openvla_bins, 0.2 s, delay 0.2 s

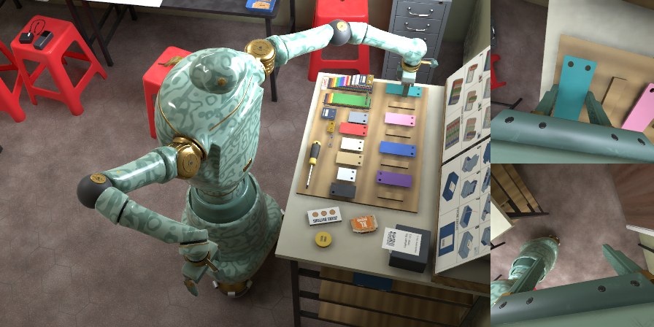R -113 320 1595, 9 57 82, -51 73 -45, 110. L 632 -295 2184, 9 57 82, -25 81 -53, 51. Base. Camera 1701, -9 -57 -82

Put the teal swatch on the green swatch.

128 128 128 128 128 128 255 118 118 110 128 128 128 97 128 128 128
